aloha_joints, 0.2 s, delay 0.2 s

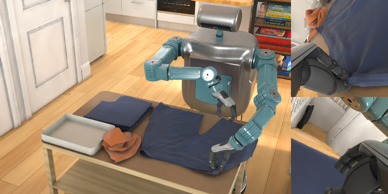R joints 98 6 -83 102 70 -64 30, 422 139 916, 0 0 -100, 35 94 0, 42, tips 15 18 124, 21 76 125, 4 75 125. L joints 87 17 -55 31 93 -76 -89, 693 185 829, 21 0 -98, 0 100 0, 0, tips 16 -37 126, 23 -51 126, 5 -50 127. Torso joints 203. Base. Camera 1942 439 1829, -80 -38 -47, -43 91 0
[1.514, 0.303, -0.965, 0.546, 1.618, -1.328, -1.559, 0.00, 0.016, -0.037, 0.126, 0.023, -0.051, 0.126, 0.005, -0.050, 0.127, 1.719, 0.098, -1.457, 1.787, 1.214, -1.121, 0.517, 0.44, 0.015, 0.018, 0.124, 0.021, 0.076, 0.125, 0.004, 0.075, 0.125, 0.203, 0.000, 0.000, 0.000]

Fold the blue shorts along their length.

[1.513, 0.302, -0.965, 0.542, 1.618, -1.327, -1.561, 0.00, 0.016, -0.057, 0.119, 0.020, -0.039, 0.121, 0.005, -0.042, 0.123, 1.646, -0.075, -1.542, 1.678, 1.198, -1.019, 0.390, 0.44, 0.015, 0.018, 0.124, 0.021, 0.076, 0.125, 0.004, 0.075, 0.125, 0.203, 0.000, 0.000, 0.000]
